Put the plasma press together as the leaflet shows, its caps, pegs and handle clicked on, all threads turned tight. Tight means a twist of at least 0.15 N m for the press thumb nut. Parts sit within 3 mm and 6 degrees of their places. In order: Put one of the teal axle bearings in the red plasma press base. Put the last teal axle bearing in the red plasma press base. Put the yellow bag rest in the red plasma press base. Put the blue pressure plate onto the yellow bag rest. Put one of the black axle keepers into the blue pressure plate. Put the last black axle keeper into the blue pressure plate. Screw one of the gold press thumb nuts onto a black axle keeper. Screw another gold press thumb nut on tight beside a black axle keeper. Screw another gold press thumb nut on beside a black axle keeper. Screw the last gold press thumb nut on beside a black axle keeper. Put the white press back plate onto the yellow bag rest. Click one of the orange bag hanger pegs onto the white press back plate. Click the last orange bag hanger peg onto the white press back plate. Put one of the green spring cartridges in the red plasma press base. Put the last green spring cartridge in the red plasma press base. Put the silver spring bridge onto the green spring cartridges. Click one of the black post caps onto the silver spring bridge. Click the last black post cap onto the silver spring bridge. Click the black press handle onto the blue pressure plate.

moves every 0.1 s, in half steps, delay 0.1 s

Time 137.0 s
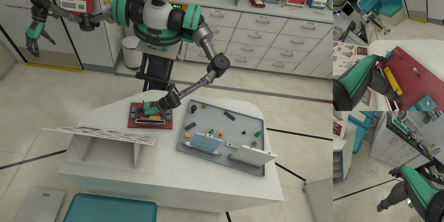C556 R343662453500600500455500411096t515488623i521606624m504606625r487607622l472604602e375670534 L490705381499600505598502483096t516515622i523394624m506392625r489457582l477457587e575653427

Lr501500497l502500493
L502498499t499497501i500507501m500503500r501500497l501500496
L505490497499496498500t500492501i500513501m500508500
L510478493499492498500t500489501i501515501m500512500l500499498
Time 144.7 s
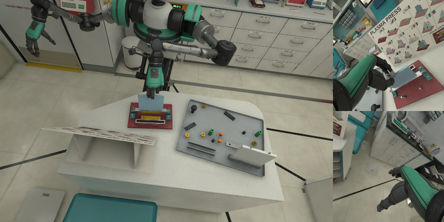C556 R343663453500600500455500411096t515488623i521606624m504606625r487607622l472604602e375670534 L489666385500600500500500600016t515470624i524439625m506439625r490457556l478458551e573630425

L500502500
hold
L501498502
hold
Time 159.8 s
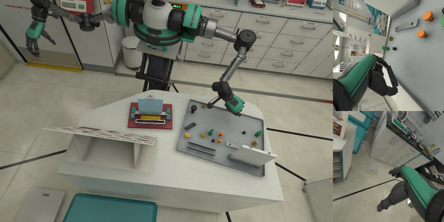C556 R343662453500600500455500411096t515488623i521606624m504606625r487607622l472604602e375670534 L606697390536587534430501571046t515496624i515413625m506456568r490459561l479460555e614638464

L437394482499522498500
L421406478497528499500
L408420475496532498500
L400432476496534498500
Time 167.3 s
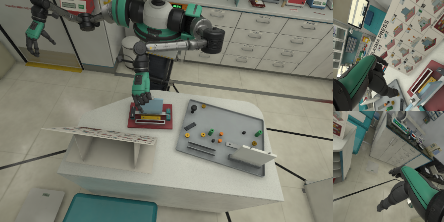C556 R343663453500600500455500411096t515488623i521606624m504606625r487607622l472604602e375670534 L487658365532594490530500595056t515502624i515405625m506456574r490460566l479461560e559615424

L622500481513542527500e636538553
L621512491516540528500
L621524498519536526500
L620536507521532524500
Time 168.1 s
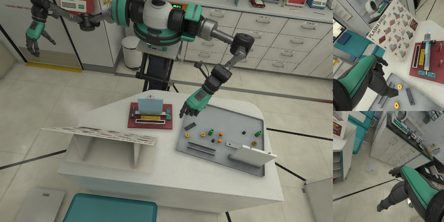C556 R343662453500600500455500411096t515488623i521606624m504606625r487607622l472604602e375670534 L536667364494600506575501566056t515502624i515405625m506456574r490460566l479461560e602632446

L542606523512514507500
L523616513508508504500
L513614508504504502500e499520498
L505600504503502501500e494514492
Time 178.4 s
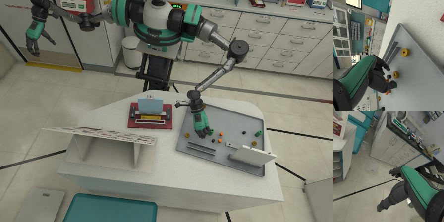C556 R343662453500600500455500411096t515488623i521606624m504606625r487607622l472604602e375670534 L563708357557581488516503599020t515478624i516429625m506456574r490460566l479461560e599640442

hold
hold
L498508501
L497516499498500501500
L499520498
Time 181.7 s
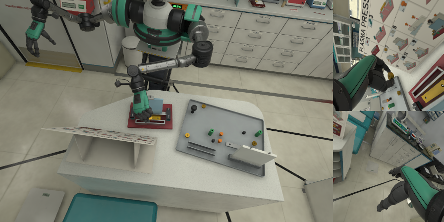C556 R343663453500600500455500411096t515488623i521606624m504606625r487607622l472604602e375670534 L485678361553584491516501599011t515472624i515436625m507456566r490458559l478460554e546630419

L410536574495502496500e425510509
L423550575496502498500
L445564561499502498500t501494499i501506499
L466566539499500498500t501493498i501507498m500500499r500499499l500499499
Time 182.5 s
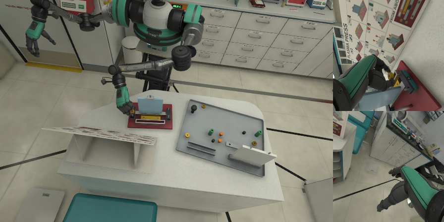C556 R343662453500600500455500411096t515488623i521606624m504606625r487607622l472604602e375670534 L463697380555582487517504598011t515472624i515436625m507456565r490458558l478459553e524640423

hold
hold
L498502501
L497506499
L497508499
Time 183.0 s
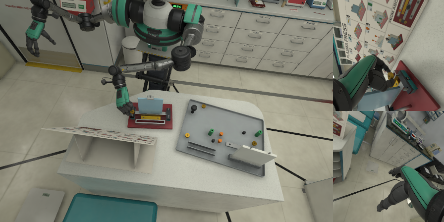C556 R343662453500600500455500411096t515488623i521606624m504606625r487607622l472604602e375670534 L463698380555583487518504598011t515472624i515436625m507456566r490459559l478460554e524640423

L498508501
L500506500
L500504500
L500504500
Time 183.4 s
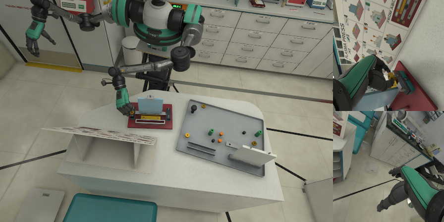C556 R343662453500600500455500411096t515488623i521606624m504606625r487607622l472604602e375670534 L463700380555582487518504598011t515472624i515436625m507456566r490459559l478460554e523641423

L497506499
L499504498
L503502498
L504502499
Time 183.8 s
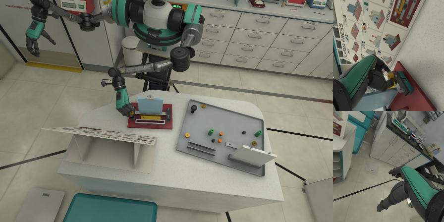C556 R343662453500600500455500411096t515488623i521606624m504606625r487607622l472604602e375670534 L462701380555582487518504598011t515472624i515436625m507456566r490459559l478460554e523642423

L504502502
L503504505
L501504504t501496499
L498502501
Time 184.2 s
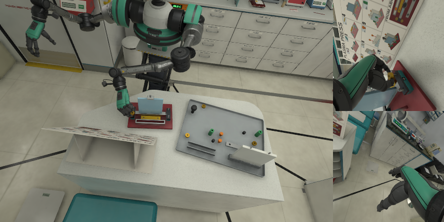C556 R343662453500600500455500411096t515488623i521606624m504606625r487607622l472604602e375670534 L463702380555582487518504598011t515471624i515435625m507456566r490459559l478460554e524642423

L497502499i501505499m500500501
L499502498
hold
hold
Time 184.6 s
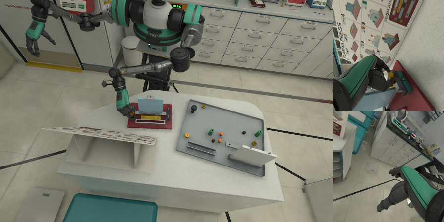C556 R343662453500600500455500411096t515488623i521606624m504606625r487607622l472604602e375670534 L463702380555582487518504598011t515472624i515436625m507456567r490459559l478460554e523643423

hold
L500504500t500498500i500502500
L502510499t500499500i500499500
L516508499t500501500e511496495
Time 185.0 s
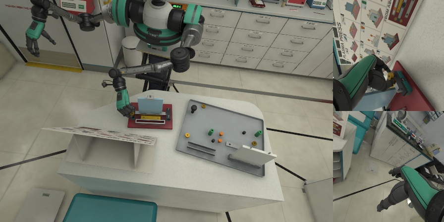C556 R343662453500600500455500411096t515488623i521606624m504606625r487607622l472604602e375670534 L463703380555582487518504598011t515472624i515435626m507456567r490459559l478460554e523643423

L531500499
L529498514
L514498529i500499500m500500502r500500502l500500502
L498500518m500501504r500502503l501502503
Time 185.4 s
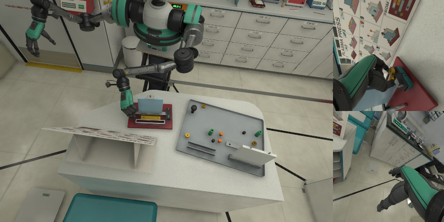C556 R343662453500600500455500411096t515488623i521606624m504606625r487607622l472604602e375670534 L468704382555583487518504598013t515473624i515433626m507456567r490459559l478460554e528642422

L486500500l501501502
L478500496m500500502r500500502l500500502
L473500499i501505499
L472500504i501506499
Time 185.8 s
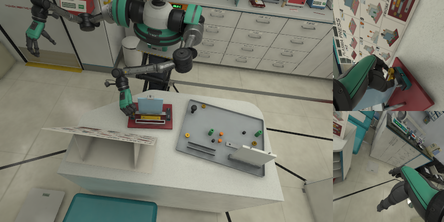C556 R343662453500600500455500411096t515488623i521606624m504606625r487607622l472604602e375670534 L465704382555582487517504598015t515473624i515429626m507457571r490460562l478461557e526643422

L474500512
L481498518i501508498
L486498514i501509498
L486500478i501510498
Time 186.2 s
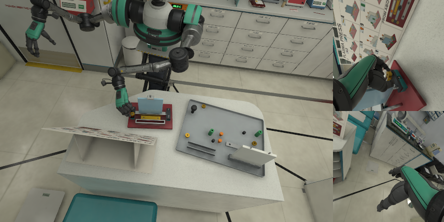C556 R343663453500600500455500411096t515488623i521606624m504606625r487607622l472604602e375670534 L461704383555582487517504598015t515473624i515429626m507456571r490459563l478461557e522643424

L488500446
L498500461i500500501m500500501r500500501
L510500493i499496501m499500502r500500502l501500501
L521500506
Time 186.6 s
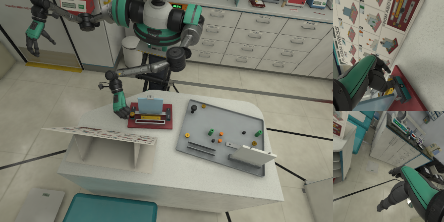C556 R343663453500600500455500411096t515488623i521606624m504606625r487607622l472604602e375670534 L459704377555582487518503598013t515475624i516437625m507456571r490459563l478460557e518644425

L527500504t499498500i500497500
L528500496
L527500487t496498500i500499500
L523500480t495495499
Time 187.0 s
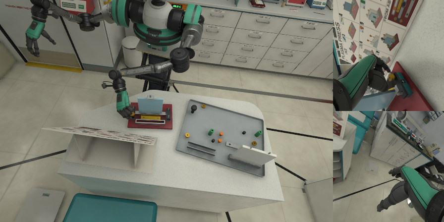C556 R343662454500600500455500411096t515488623i521606624m504606625r487607622l472604602e375670534 L463704378555583487518504598017t518477625i516433625m506456573r490459565l479461558e523644423

L516500484t496493499
L513500520t498491498
L512500554
L502500539t501498500
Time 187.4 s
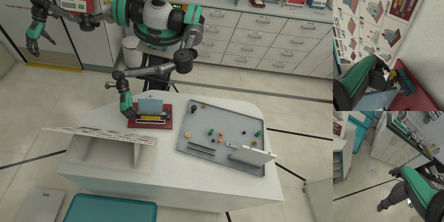C556 R343663453500600500455500411096t515488623i521606624m504606625r487607622l472604602e375670534 L467704380555583487518504598011t513471624i516433625m506456573r490459565l479461558e527644422

L490498507t502502501m500500501r500500501l500500501
L478500496i500504500
L472500497t501502500
L472500504i500505499
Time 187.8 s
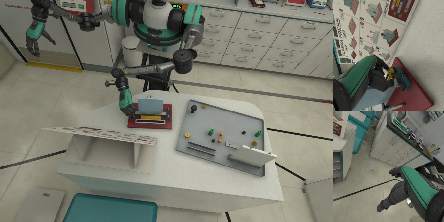C556 R343662453500600500455500411096t515488623i521606624m504606625r487607622l472604602e375670534 L465704382555582487517504598014t515472624i514430626m506457574r490459565l479461559e526644422

L476498511i501507499
L481498518
L486500514i501509498
L486500478i501510498
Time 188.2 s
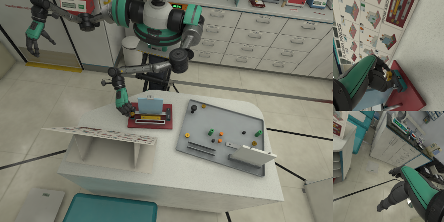C556 R343663453500600500455500411096t515488623i521606624m504606625r487607622l472604602e375670534 L461704383555582487517504598015t515473624i515429626m506456574r490459566l479461559e522645424

L488500446i501509498
L499500462i500501500e489494502
L511500495i499496501
L521500506
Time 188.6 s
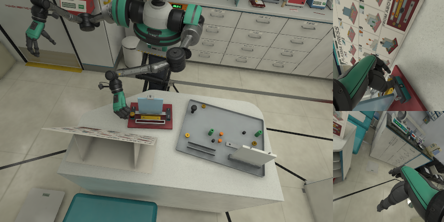C556 R343663453500600500455500411096t515488623i521606624m504606625r487607622l472604602e375670534 L459704377555582487518503598013t515475624i516437625m506456574r490459566l479461559e518645425

L526500502
L527500494t497499500i500498500
L527500487t496498500i500499500
L523500480t495495500
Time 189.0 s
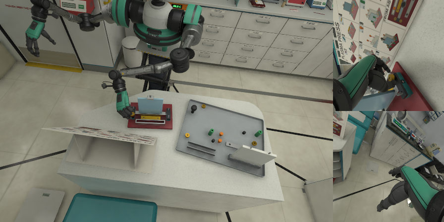C556 R343662454500600500455500411096t515488623i521606624m504606625r487607622l472604602e375670534 L463704378555583487518504598016t518477625i515434625m506456574r490459566l479461559e523644423

L516500484t496493499
L513500520t498491499
L512498554t500491499
L502498539t501497499
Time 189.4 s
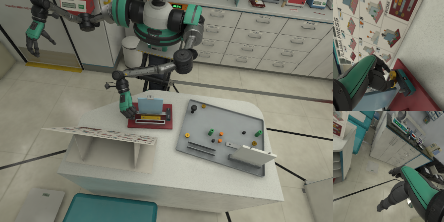C556 R343662453500600500455500411096t515488623i521606624m504606625r487607622l472604602e375670534 L467704380555583487518504598012t513472624i515434625m506456574r490459566l479461559e527644422

L490500507t502502500
L479500497
L474500498i501504499
L472500504i501505499
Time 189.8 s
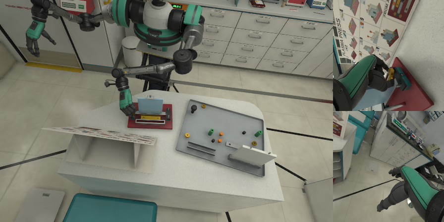C556 R343662453500600500455500411096t515488623i521606624m504606625r487607622l472604602e375670533 L465704382555582487517504598014t515472624i514430626m506456574r490459566l479461559e526645422

L474500512i501506499e474496508
L481500518i501507499
L487498513i501508498
L486500478i501509498
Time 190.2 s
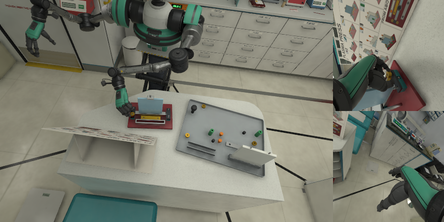C556 R343662453500600500455500411096t515488623i521606624m504606625r487607622l472604602e375670534 L461704383555582487517504598015t515473624i515429626m506456574r490459566l479461559e522644424

L488500446
L498500461i499500500
L510500493i499497501
L521500506i499496501
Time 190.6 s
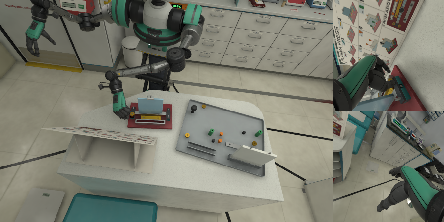C556 R343663453500600500455500411096t515488623i521606624m504606625r487607622l472604602e375670534 L459704377555582487518503598013t516475625i515436624m506456574r490459566l479461559e518645425

L527500504
L528500496t497499500
L527500487
L523500480t495496499
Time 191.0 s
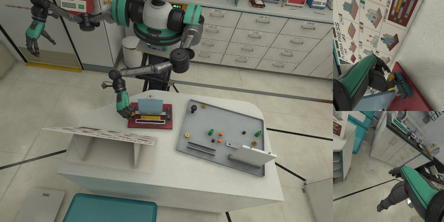C556 R343662454500600500455500411096t515488623i521606624m504606625r487607622l472604602e375670534 L463704378555583487518504598017t518478625i515434625m506456574r490459566l479461559e523645423

L518500483t495493498
L516500521t497490498e517492493
L512500554t499491498
L501498540t501497500
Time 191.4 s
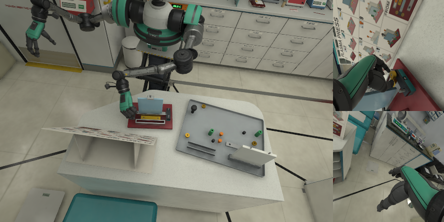C556 R343663453500600500455500411096t515488623i521606624m504606625r487607622l472604602e375670534 L467704380555583487518504598012t513472624i515434625m506456574r490459566l479461559e527644422

L490498507t502502501
L478500496t502503501i501504500
L474500498i501505499
L472500504i501505499
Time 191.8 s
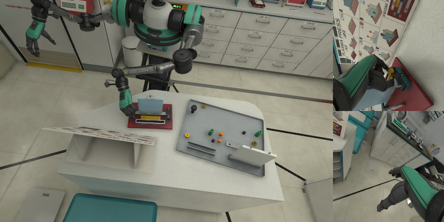C556 R343662453500600500455500411096t515488623i521606624m504606625r487607622l472604602e375670533 L466704382555582487517504598014t514472624i514430626m506456574r490459566l479461559e526644422

L474500512i501507499
L481498518
L486498514i501509498
L486500478i501509498
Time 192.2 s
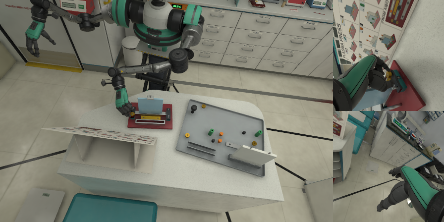C556 R343663453500600500455500411096t515488623i521606624m504606625r487607622l472604602e375670534 L460704384555582487518504598015t515473624i515430626m506456574r490459566l479461559e522645424

L487500444i501508498
L499500460i500499500
L511500495i499496501
L522500507
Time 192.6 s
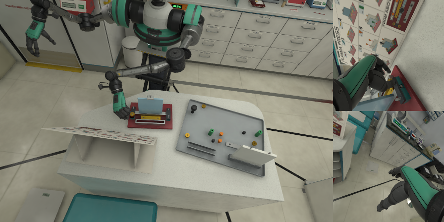C556 R343663453500600500455500411096t515488623i521606624m504606625r487607622l472604602e375670534 L459704377555582487518503598013t516474625i516437624m506456574r490459566l479461559e518646425

L525500505
L519500499
Lt496499500
hold
